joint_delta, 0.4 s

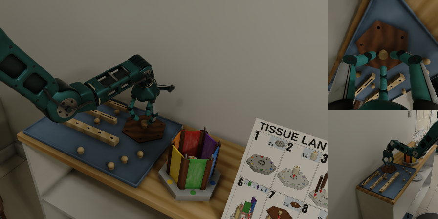R joints 42 26 73 17 -63 153, 476 -321 62, 0 0 -100, -95 31 0, 40, tips 0 -28 153, 24 14 153, -24 14 153. Torso joints 725. Base. Camera -337 -365 668, 82 -3 -57, 2 -100 8

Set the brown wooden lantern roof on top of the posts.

R502501449510546481488t500506500i495497500m505497500 B500500500
